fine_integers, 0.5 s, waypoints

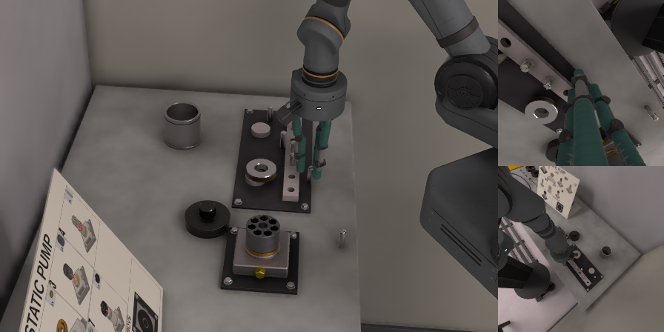R 438 183 897, 0 -1 -100, -53 -85 1, 26. Camera -591 926 1880, 68 -40 -62, -49 -87 3
43825,18319,89676,30135,-8688,-2,2630

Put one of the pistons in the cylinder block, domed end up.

43817,18327,89414,30154,-8693,29,633
